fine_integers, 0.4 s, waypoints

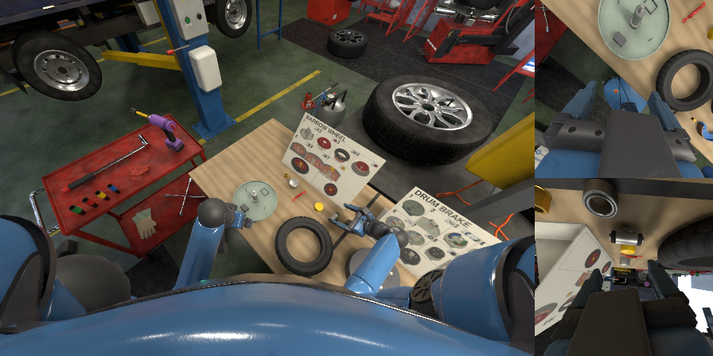R 425 -312 88, 60 53 -60, -77 60 -23, 82. L 333 123 220, 25 -9 -96, -19 -98 5, 94. Base. Camera 99 2 892, 53 2 -85, 3 -100 0
42531,-31229,8841,-10830,19496,2427,8188,33345,12323,21976,30335,-2826,3940,9400,0,0,0

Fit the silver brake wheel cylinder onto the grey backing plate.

42834,-30928,8359,-15620,19192,438,4488,33349,12311,21979,30334,-2827,3939,9400,-2,-6,1
